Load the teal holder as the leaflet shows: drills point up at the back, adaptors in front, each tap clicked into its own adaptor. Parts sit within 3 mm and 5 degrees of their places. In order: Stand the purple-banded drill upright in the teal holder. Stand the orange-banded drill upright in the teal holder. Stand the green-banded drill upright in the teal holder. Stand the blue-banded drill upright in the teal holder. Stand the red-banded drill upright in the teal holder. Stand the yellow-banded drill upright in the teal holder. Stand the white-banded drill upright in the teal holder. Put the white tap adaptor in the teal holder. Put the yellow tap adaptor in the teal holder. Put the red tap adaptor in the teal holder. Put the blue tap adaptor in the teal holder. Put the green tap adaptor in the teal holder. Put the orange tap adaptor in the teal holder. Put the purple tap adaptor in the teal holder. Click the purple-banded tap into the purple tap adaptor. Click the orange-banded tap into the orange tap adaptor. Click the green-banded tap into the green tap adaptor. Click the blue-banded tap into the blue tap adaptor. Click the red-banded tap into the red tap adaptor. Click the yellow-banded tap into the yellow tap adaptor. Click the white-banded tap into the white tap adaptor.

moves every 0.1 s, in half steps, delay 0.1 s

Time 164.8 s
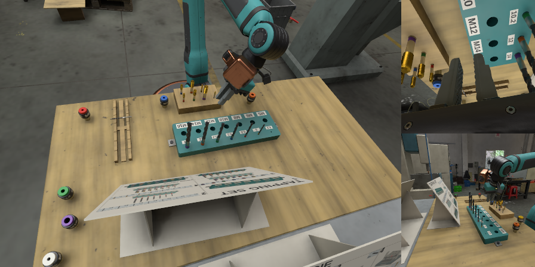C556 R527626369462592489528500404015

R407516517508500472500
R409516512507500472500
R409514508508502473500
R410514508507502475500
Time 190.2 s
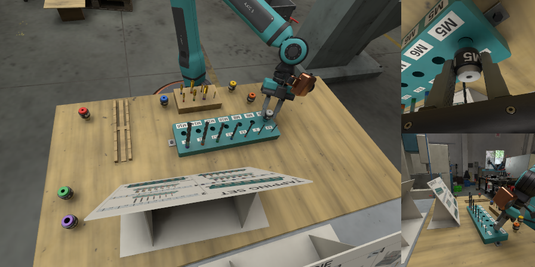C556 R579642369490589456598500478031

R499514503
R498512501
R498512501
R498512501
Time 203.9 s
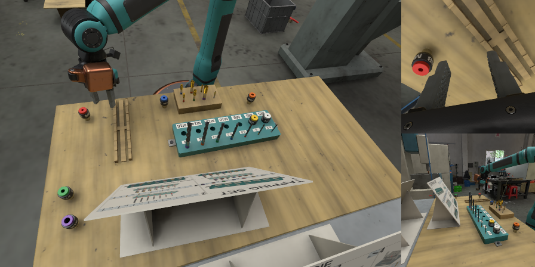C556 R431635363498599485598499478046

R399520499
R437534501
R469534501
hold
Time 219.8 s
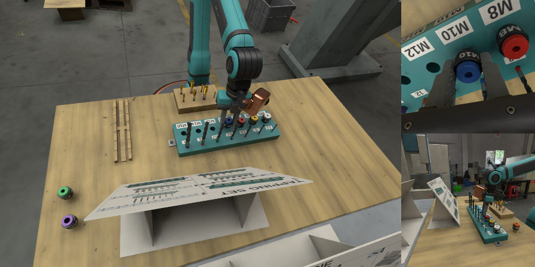C556 R540645358501599484600500504031

R500512503
R500512503
hold
hold
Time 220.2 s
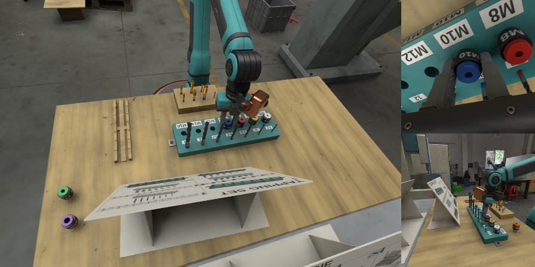C556 R540647358501599484600500504031

hold
R499500501500500500510
R499500501500500500509
hold
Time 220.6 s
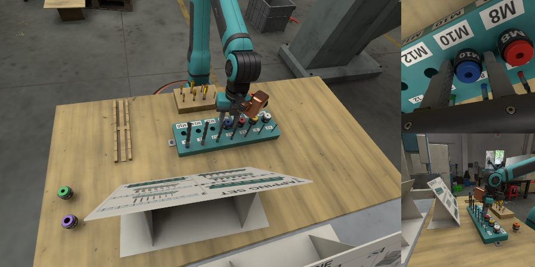C556 R540647358501599484600500504041

hold
R499496501
R499476501
R496450501
R470438496
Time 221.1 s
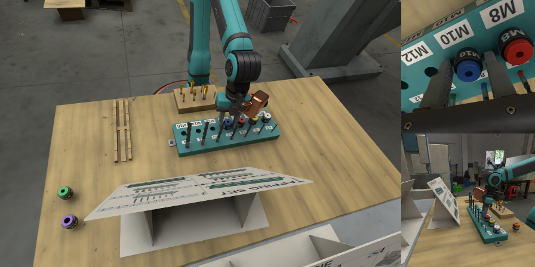C556 R540646358501599484600500504040

R433440486496500499507
R396456477494500500500
R371470470492500500500
R356482467490500501500
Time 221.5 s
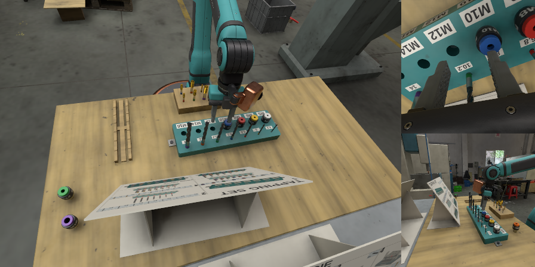C556 R530638356501598483600499504047

R349488466490500501500
R346492461491500502500
R349492457491500502500
R350494448492500503500
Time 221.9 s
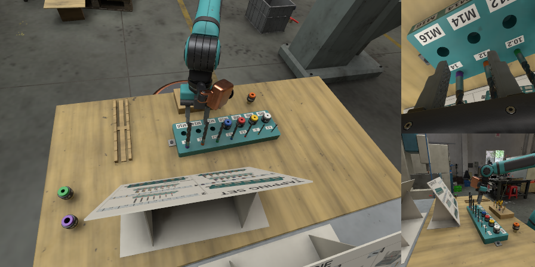C556 R508636350502598478600499505047

R353494441492502503500
R356496434492502503500
R359494427492500502500
R361496422492500502500
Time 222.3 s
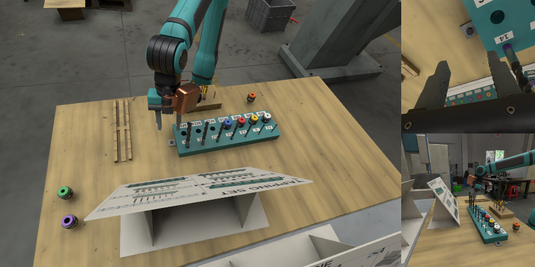C556 R486635341502597474600499504047

R364496416492500502500
R369496412
R373496407494500501500
R376498405494500501500
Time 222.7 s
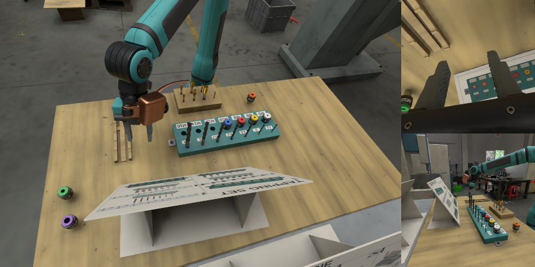C556 R466634328502596471600499504047

R377498401494500501500
R380498399494502501500
R382498399495502503500
R385498400495500503500
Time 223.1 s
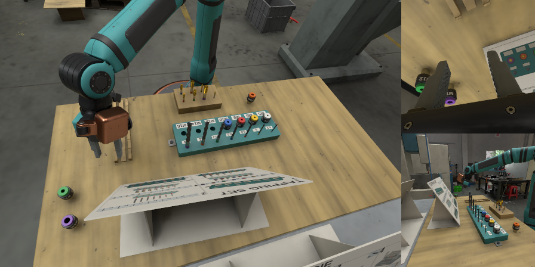C556 R449634315502595468600499504047

R387500403494500501500
R393504407494500501500
R400510414494500501500
R426522437
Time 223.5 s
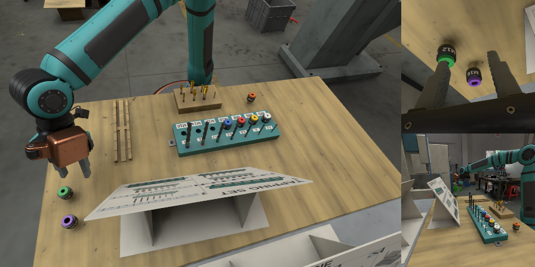C556 R430635298502594466600499504047

R455536463
R480534485
hold
hold
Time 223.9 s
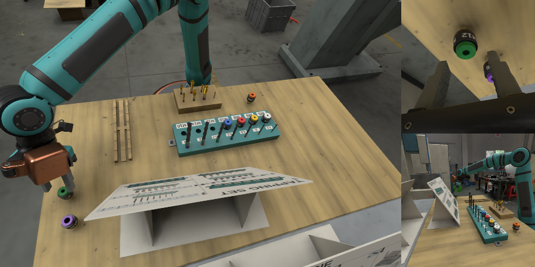C556 R422640291502594465600500504047

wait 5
R502496504
hold
hold
R503514501
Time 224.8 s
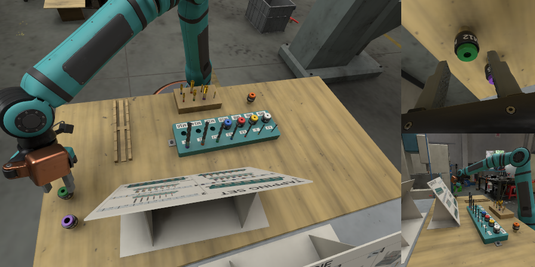C556 R422641291502593464600500504047

R502534499
R502546499
R502546499
R501532502
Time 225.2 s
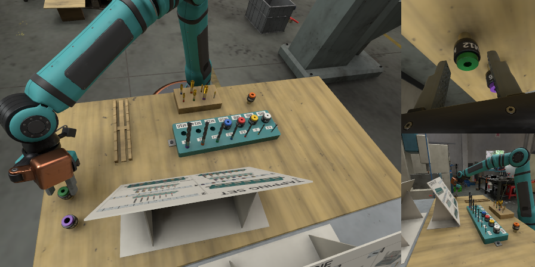C556 R422645291502593464600500504047

R501518502
hold
R501500502500500500460
R501498502500500500460
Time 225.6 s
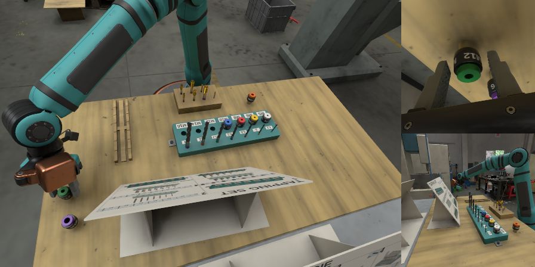C556 R422649291502593464600500504045

R501498502500500500465
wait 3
R501478502
R502456504
R512426512
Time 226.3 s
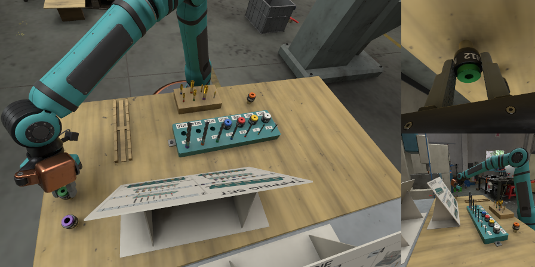C556 R422649291502594465600500504031

R524406524503500501500
R551404545507500501500
R573414566512500501500
R593438582513500500500
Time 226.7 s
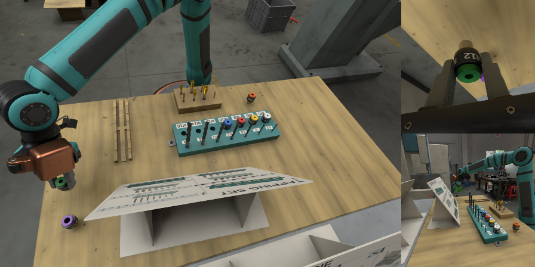C556 R427636294501594466600500504031

R604456594516500501500
R609474599518500500500
R614486601518500499500
R615494603519500500500
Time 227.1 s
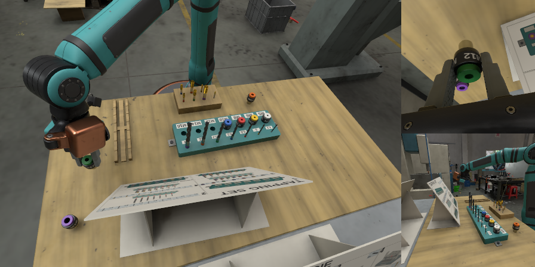C556 R440629306501596473600501504031

R617500602517500500500
R617502600516500501500
R618504597513500500500
R620504593510500499500
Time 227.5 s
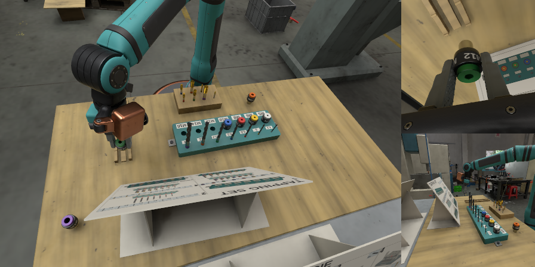C556 R460629323500598483600501504031

R622504590507500498500
R625504585
R629504580501500498500
R633506575497500497500
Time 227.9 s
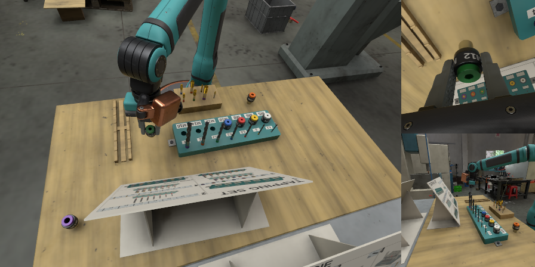C556 R478630336500599486600501504031

R634506570491500498500
R637506560486500499500
R638506555480500498500
R638506547476500496500
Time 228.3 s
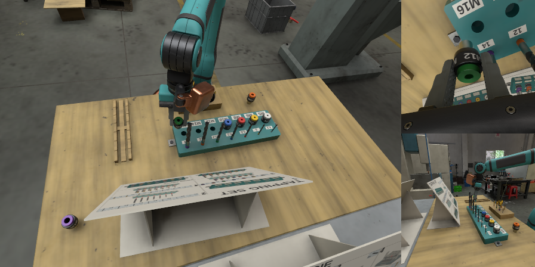C556 R499632346499598482600501504031

R638508544475500496500
R629514540476500496500
R616522534478498496500
R581534525483498496500
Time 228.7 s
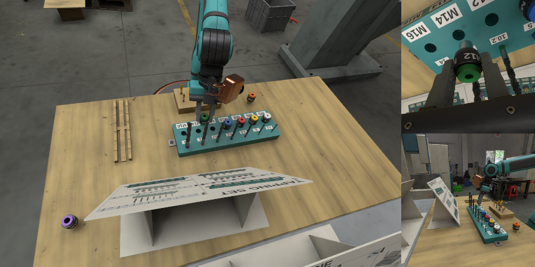C556 R517633352500596471600501503031

R547540515
R522534507
hold
R503508501
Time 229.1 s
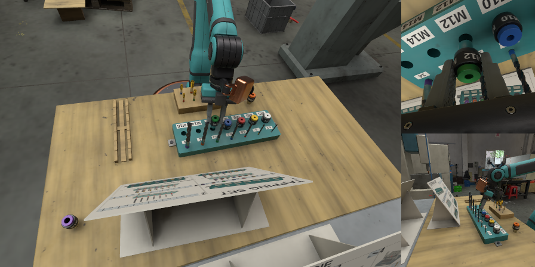C556 R527639355501594465600500504031

hold
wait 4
R497498499
hold
hold
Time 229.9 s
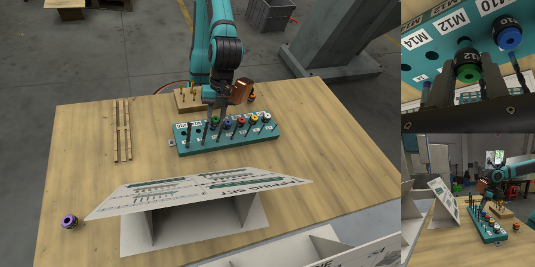C556 R527640355501594465600500504031

R498498501
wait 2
R499498503
R499500503
R499504503
R499508503
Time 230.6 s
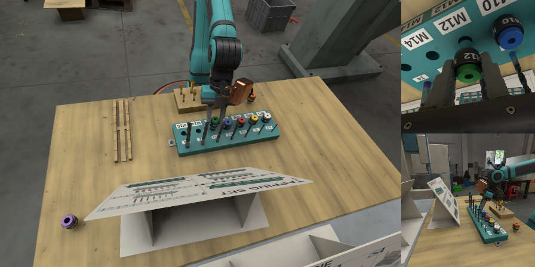C556 R527640354501594465600500504031

R499510503
R499512503
R499514503
R498514501
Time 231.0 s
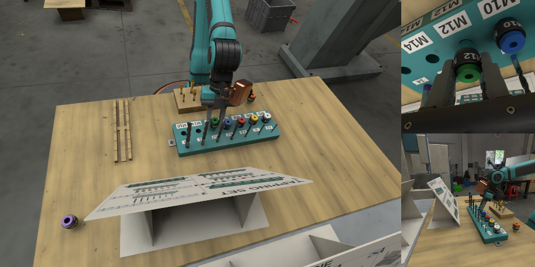C556 R527642355501593465600500504031

R498514501
R498512501
R499512503
R499512503
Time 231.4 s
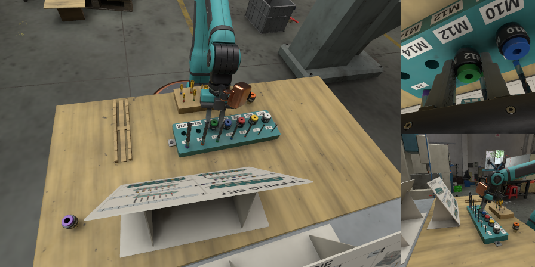C556 R527644355502594465600500504031

R501512502
R501510502
hold
R498500501
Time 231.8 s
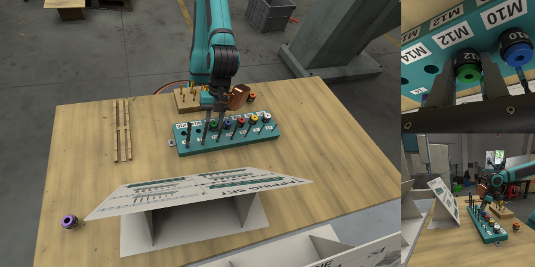C556 R527647355501594465600500504031

hold
R498498501
hold
R498500501500500500510
R499500503500500500509
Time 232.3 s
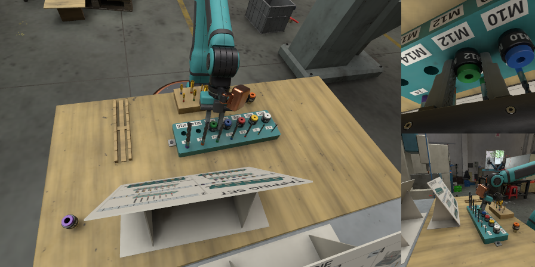C556 R527647355502593465600500504031

hold
R501498502
R500494500
R500472500
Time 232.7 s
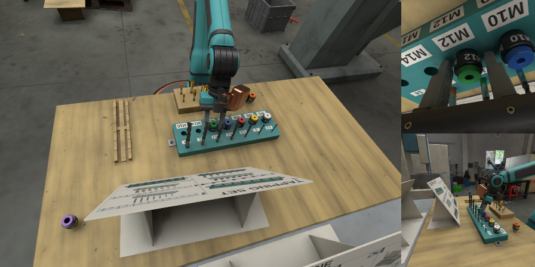C556 R527647355502594465600500504040

R502452504
R521440523
R543442547500500500507
R568456573
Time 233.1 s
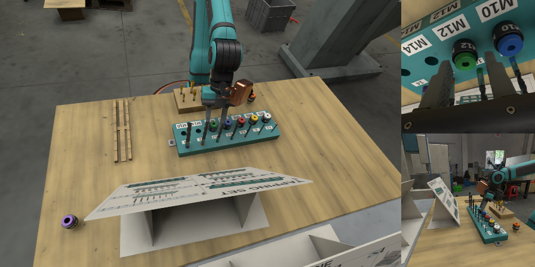C556 R528641356501593465600500504041

R582470590
R588482596
R588488596
R586492590
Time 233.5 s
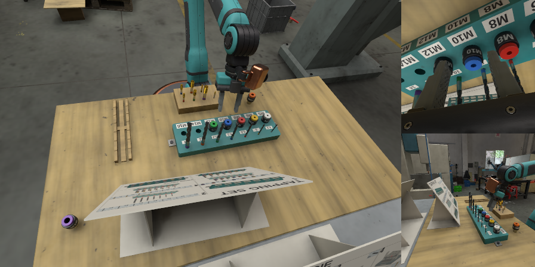C556 R541636369501593464600501504047

R583492587
R579494585
R578496583
R577498581
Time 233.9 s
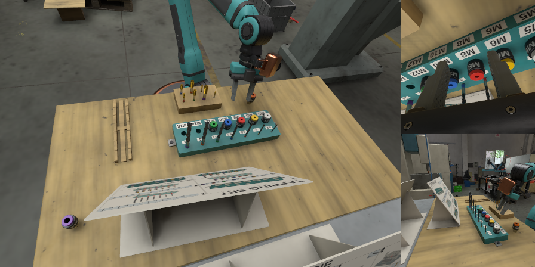C556 R553635382501593464600501504047

R577502581
R576510579
R563522566
R541536543
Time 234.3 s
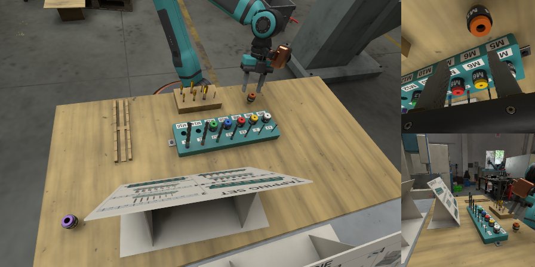C556 R565635394501593464600501504047

R521536521
R509526509
hold
R501504502500500500500
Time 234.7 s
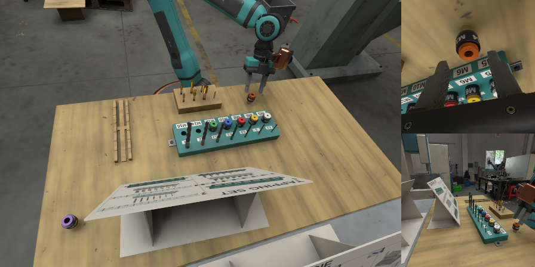C556 R568640398501593464600500504047

hold
hold
R502502499
R503518497
R504536494
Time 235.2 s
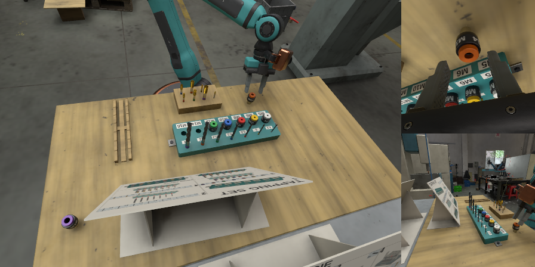C556 R568641398501593464600500504047

R502548495
R501548497
R502534499
hold
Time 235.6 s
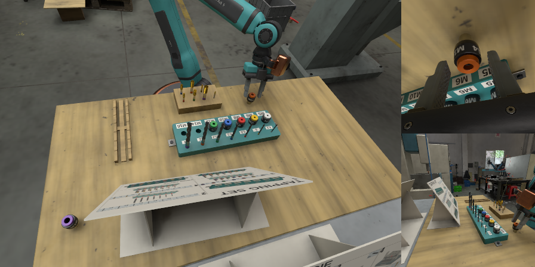C556 R569647397501593464600500504047

hold
R501502502500500500460
R501500502500500500460
R500500500500500500460
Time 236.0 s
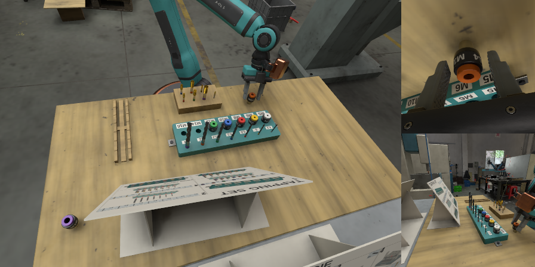C556 R569649397501593464600500504044

R500498500500500500490
R500498500500500500490
R500498500500500500490
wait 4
R501478502
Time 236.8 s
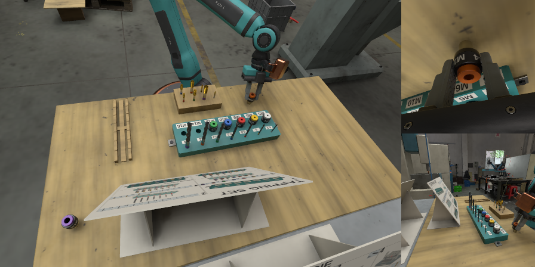C556 R569649397501593464600500504031

R497456499
R479432483
R457420465
R438428449
